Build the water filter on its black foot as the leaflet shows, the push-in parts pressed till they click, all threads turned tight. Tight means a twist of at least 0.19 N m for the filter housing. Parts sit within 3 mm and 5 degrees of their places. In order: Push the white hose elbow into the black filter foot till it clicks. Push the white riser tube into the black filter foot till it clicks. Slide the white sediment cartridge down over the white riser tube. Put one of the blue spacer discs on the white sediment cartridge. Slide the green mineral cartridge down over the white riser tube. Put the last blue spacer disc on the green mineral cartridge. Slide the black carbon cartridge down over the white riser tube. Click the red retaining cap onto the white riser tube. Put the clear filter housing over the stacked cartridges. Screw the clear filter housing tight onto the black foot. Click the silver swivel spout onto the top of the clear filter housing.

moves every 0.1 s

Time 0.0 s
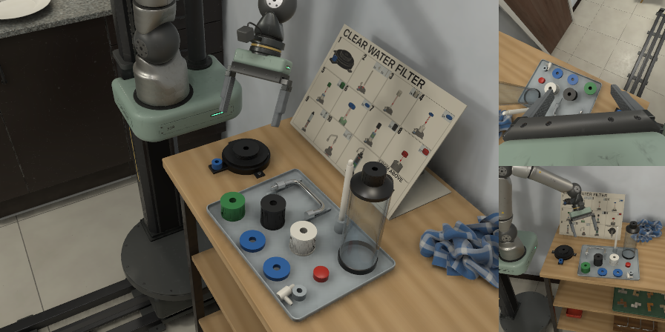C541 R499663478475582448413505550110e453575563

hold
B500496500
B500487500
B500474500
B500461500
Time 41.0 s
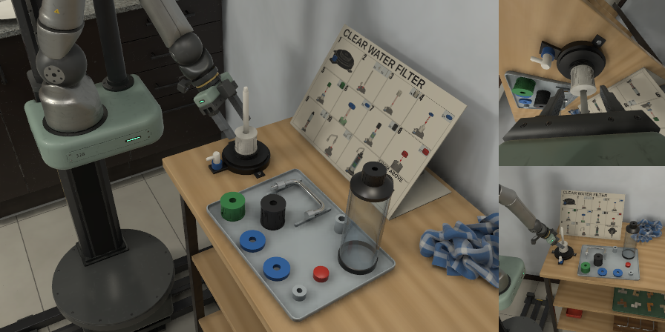C541 R494701522553580474545499589069e414577543

R484474493500496501500
R488480489500495501500
R491485487500496501500
R495491493500497501500
hold
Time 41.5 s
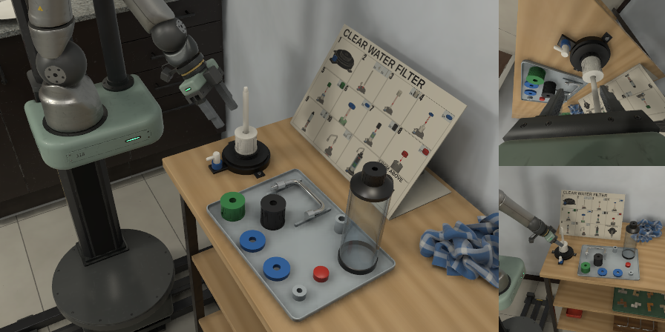C541 R488690518554581478538500592069e398574543

hold
R500501500500500500500
R500500500
hold
hold
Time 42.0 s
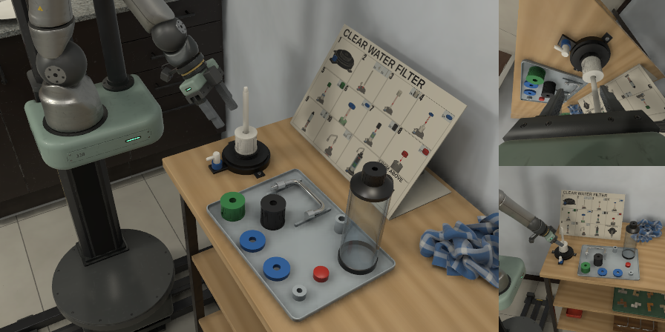C541 R488690518554581478538500592069e398574543

hold
hold
Re500500496
hold
hold
hold
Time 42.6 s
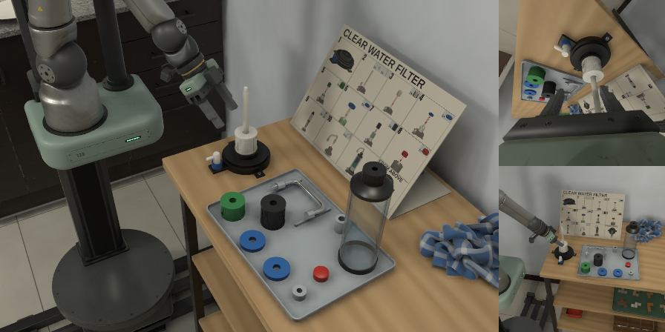C541 R488690518554581478538500592069e398574542

hold
Re499500496
hold
hold
hold
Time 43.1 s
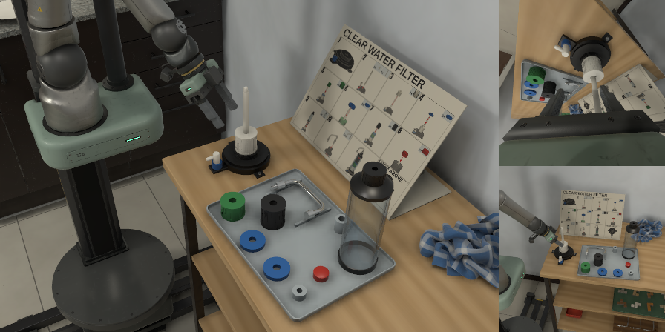C541 R488690518554581478538500592069e398574541

Re499501495
hold
Re498500493
hold
Re498501491
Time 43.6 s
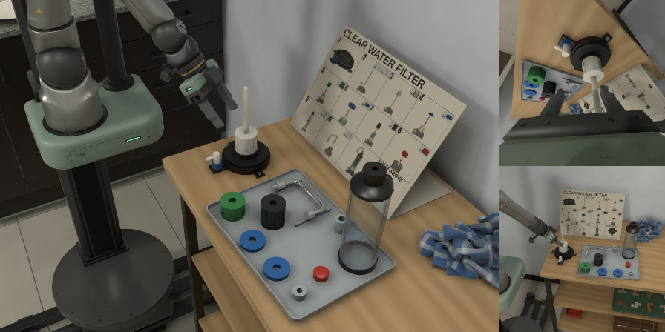C541 R488690518554581478538500592069e397574539

Re498501486
Re497502481
Re496503474
Re495505466
R499498493500498501503e489508458
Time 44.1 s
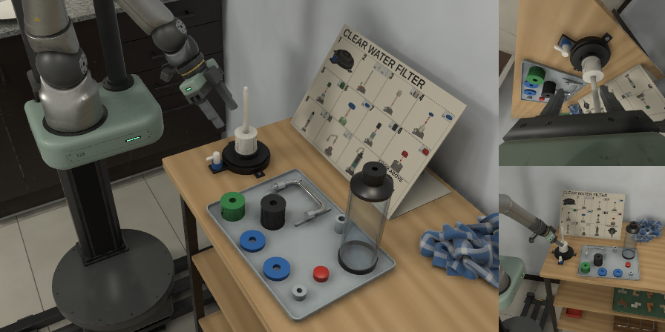C541 R488690518554582478538500593069e395576526

R496493480501493501500e477511454
R496489467501488501500e466518445
R498490458500485501500e463531429
R502495453500484501500e465545421
R504501450501484501500
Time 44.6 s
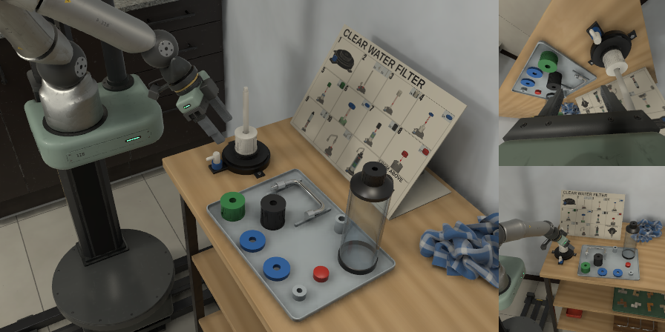C541 R487686496555583493514499599072e378590492

R506504451501483501500
R508507451500482500500
R509509451500483499503e489565453
R510511452500483499500e496563461
R511512453500483499500e503559469
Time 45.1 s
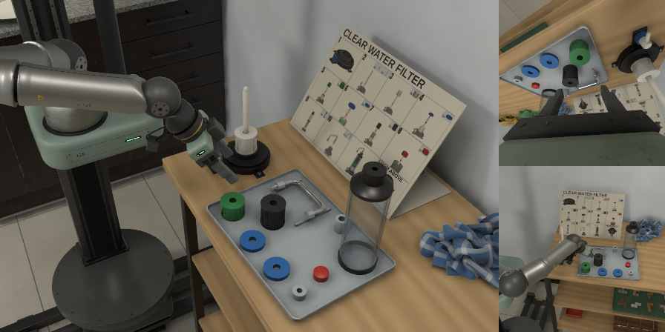C541 R491691469555583513482497598072e370626462

R512513453500483498500e509555475
R513514454500483497504e515551480
R514516454500484497500e521548484
R514517455500484496500
R515518455500484495500
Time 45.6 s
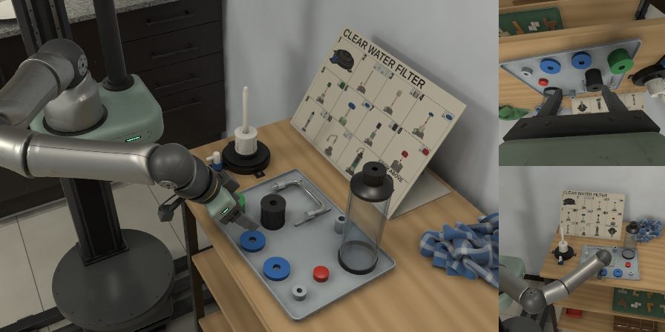C541 R499700444552579531451498587076e379654451

R516520457500486496500
R518522460500489497500
R517521467500493497500
R514518478499497498500
R510513489e517511501
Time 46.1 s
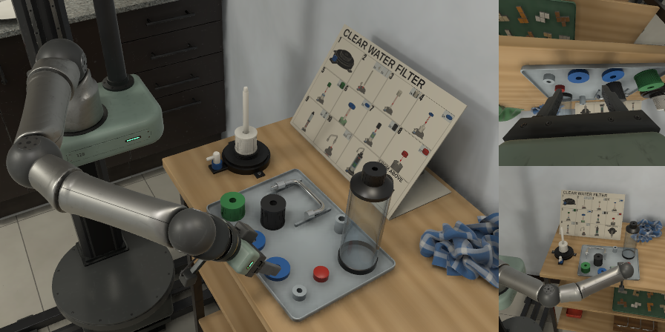C541 R507711427551576540438500579076e399667450

R507507496
R504503499
R501501500
hold
hold
R500499500
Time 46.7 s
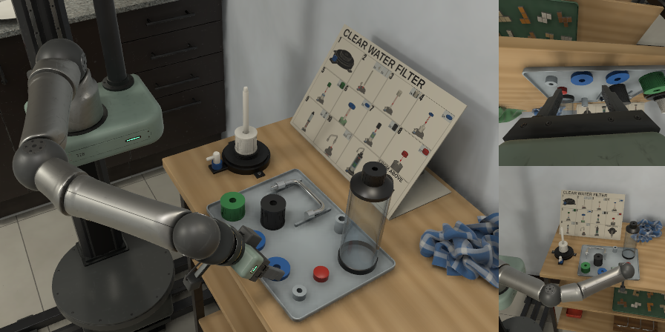C541 R508712426551576540439500579076e401669451

hold
R500500500
R504506503
R509513507
R512519510
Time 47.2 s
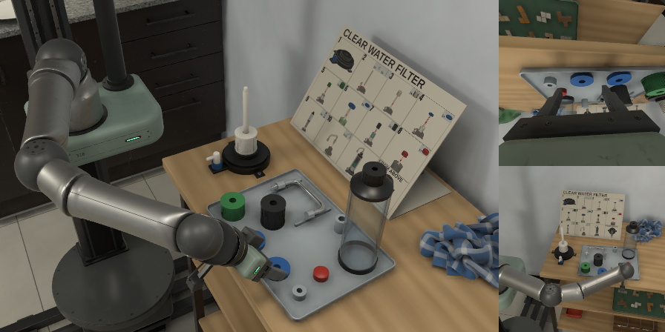C541 R510715428551576539439500579076e402670451

R513521511
R511517509
R508511506
R503505502
hold
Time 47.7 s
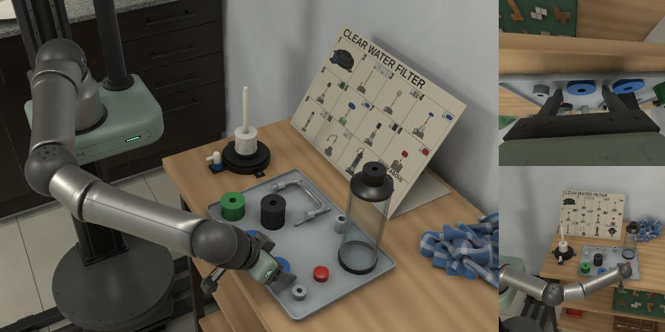C541 R515723432551576539439500579076e405674451

R500500500
hold
R500500500500500500474
hold
hold
hold
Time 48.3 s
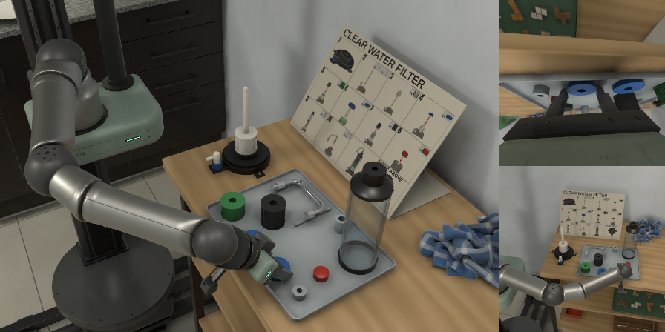C541 R515723432551576539439500579055e405674451

hold
R500500500500500500493
R500500500500500500504
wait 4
R500490501
R500478503
R498469510500501500500e490485498
R497465519500503500500e484482497
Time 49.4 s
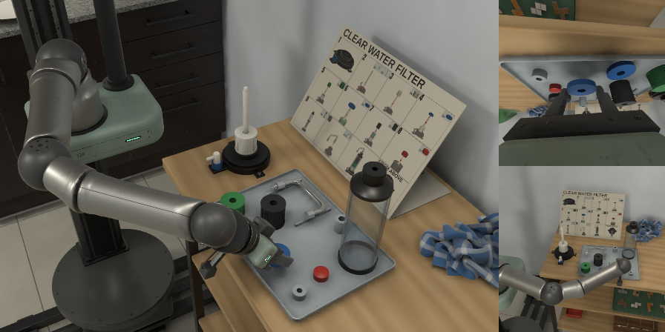C541 R514713435552577539440500580055e403669451

R495464528500506500500e476477497
R494463534501508500500e474474498
R493465538501509500500
R493468541500509500500
R493469544500510500500
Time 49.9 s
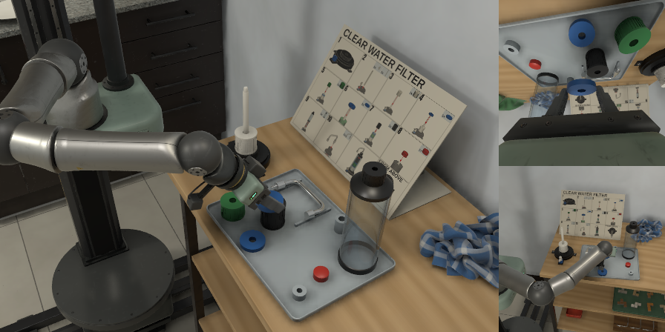C541 R511693455557577529454501589055e389653451

R493470544501510500500e482464508
R492472544501509500500e485463511
R492472545501509500500e488457515
R492473546500510500500e491454519
R492475547500510500500
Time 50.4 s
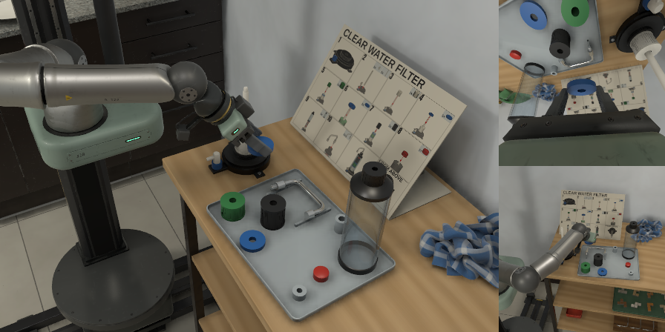C541 R507678480562577518472501596055e381629459

R492477547501510500500
R492478548501509500500
R492480548500509500500e499451537
R491481549500510500500e500453542
R491485549501508500500e501457544
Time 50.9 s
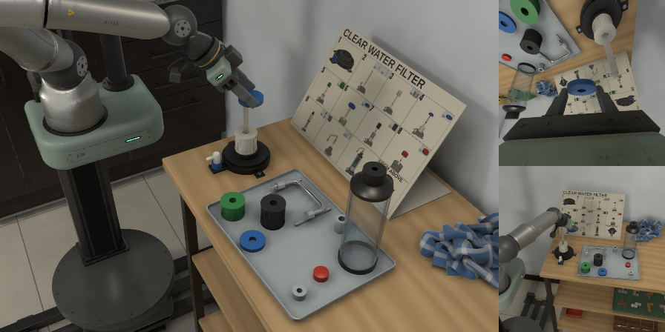C541 R502666507564576506490500600055e380601479

R492490547501506500500e502465541
R494498535
R496504522500501500500
R498506510
R499505504
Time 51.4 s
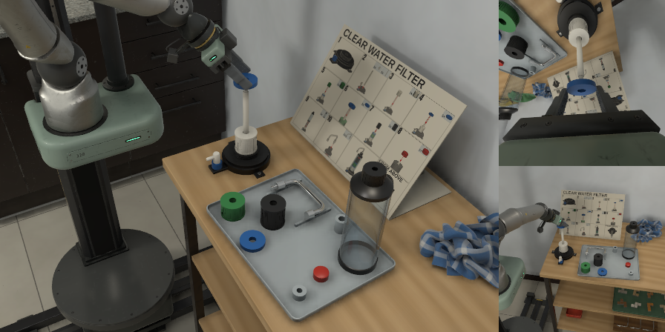C541 R500667522565576503495500600055e382588494

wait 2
R500500500
hold
R500501500
R500506499
R501512499
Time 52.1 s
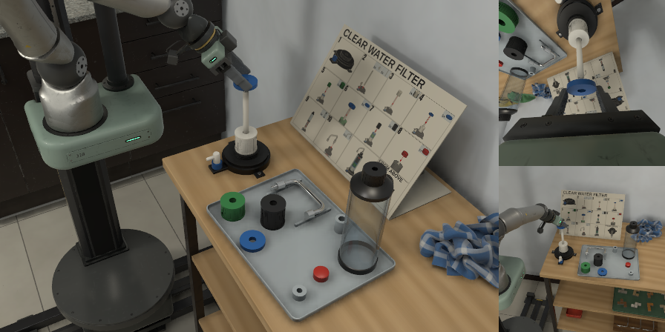C541 R500668521565576503495500600055e382588495

R501514500
R500517500
R500525500
R501531501
R500525501499500500500e524483541
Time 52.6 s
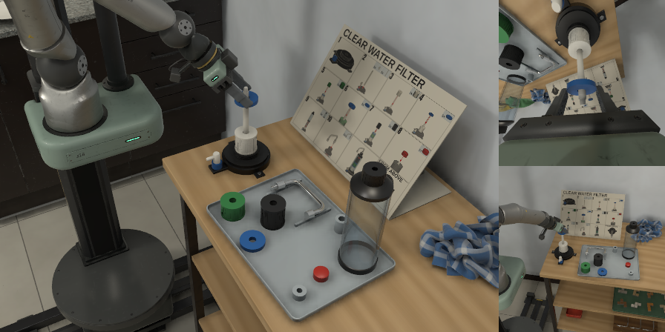C541 R500681521565576504494500600055e391581507

R499516500e518489533
R498516500501500502500e520491533
R499513501500500501500e521492538
R501509500e516495531
R501509499
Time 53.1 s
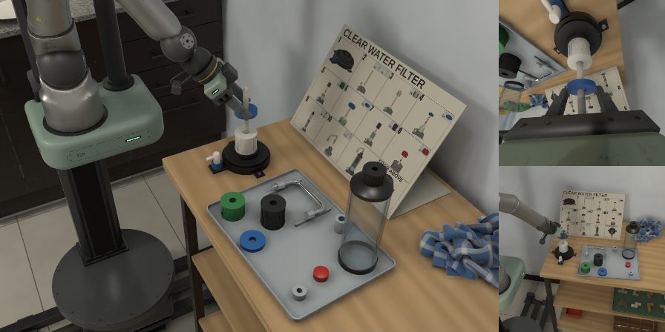C541 R500688522564577503494501600055e401577526

R500511499
R500512499
R500517499
R500525500
R499525500
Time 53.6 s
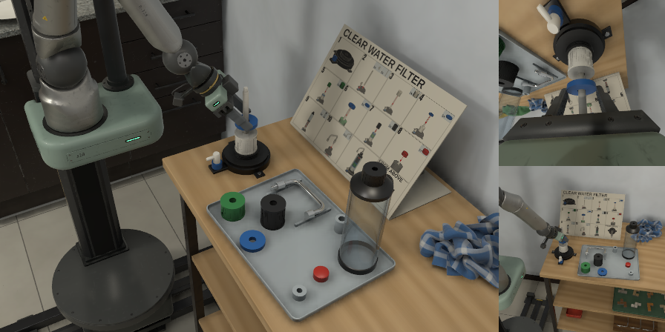C541 R500697522564577503494500600055e411578527

R499517499
R499509499
hold
hold
R500500500500500500514
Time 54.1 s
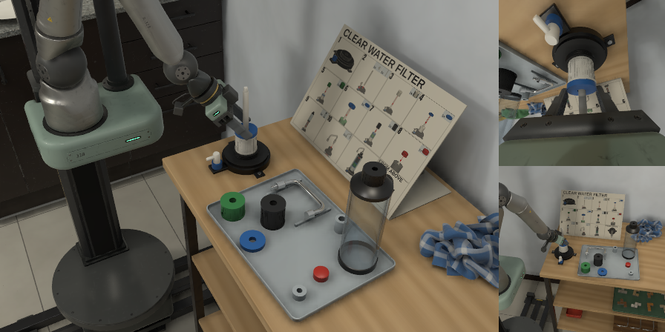C541 R500702521564577503494501600055e415580526

hold
hold
hold
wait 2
R495495497
R489491492
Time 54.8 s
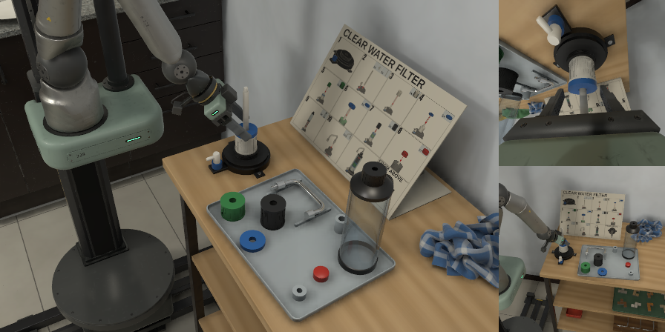C541 R498701520564576503494501600069e414579526

R485491484500502500500
R484493477500504501503
R484497470501508502500
R484500464501512502500
R485504459501515503500
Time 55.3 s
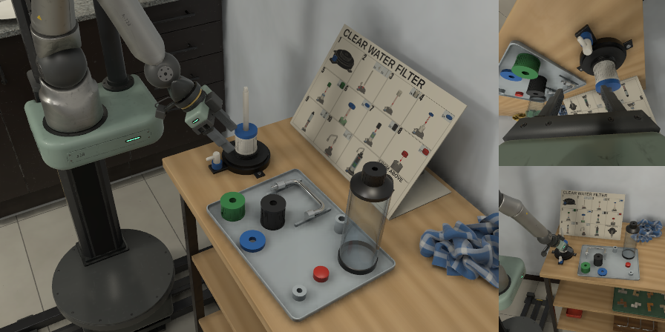C541 R490699505562578495509500600072e406578525

R485506456501517503504
R487508455500517503500
R489510456500517502500
R492511461500515501500
R494511467500511501500
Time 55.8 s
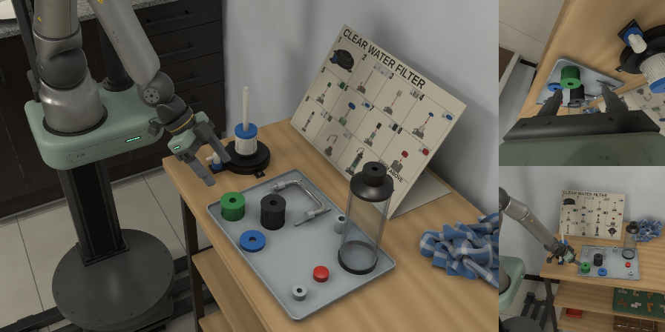C541 R484704482555581478538499592076e410580520

R497509476499507501500
R500508485
R502505493
R501503497
hold
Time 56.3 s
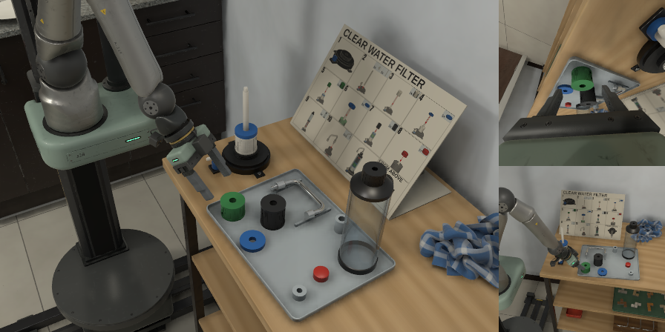C541 R483707476553581475542500591076e414582517

hold
R500500500
hold
R501502500
R505508498
R510515495
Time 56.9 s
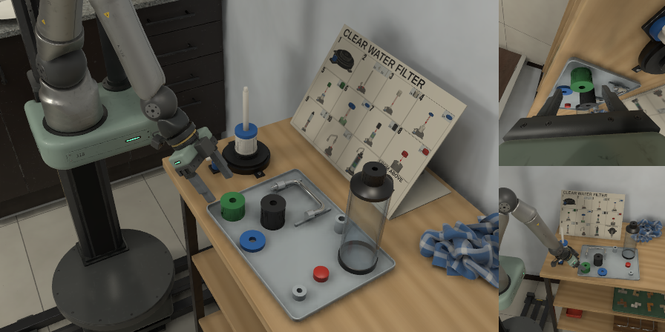C541 R485710475553581475542500591076e416583516

R514520493
R514522493
R511517495
R507510497
R503504499
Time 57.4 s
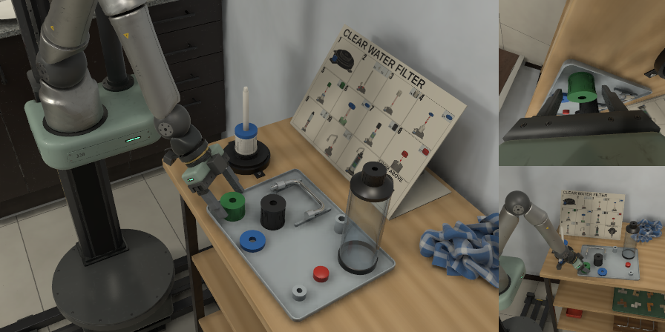C541 R491718472553581475542500591076e427589510

hold
hold
hold
R500500500500500500474
hold
hold
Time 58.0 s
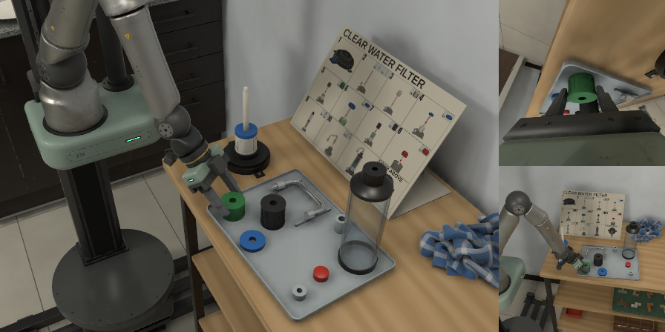C541 R491718472553581475542500591055e427590510

hold
hold
R500500500500500500493
R500500500500500500504
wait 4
R500489500
R500478501
R500468503500502500500
R501461506500503500500
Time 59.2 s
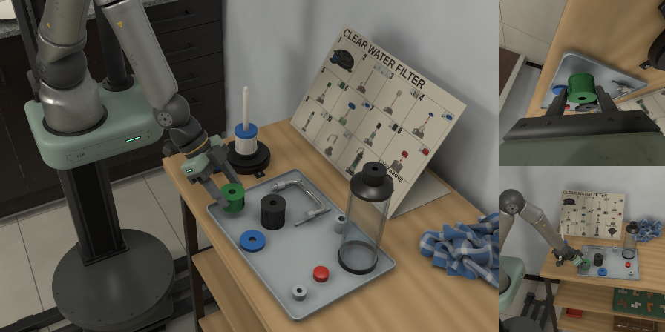C541 R491710473553581474543500590055e420585514

R502456511500504500500
R502454516500505500500
R504455522500506500500
R505456527500506500500
R505458530500506500500
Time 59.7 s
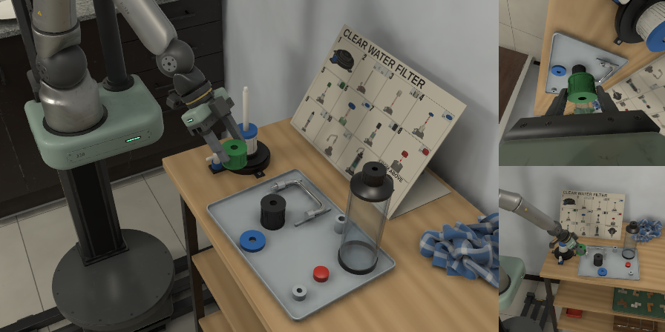C541 R493685483550581469552500585055e405576533

R505460532500507500500
R506463536500507500500
R506466538500506500500
R506470541500506500500
R507474543500506500500
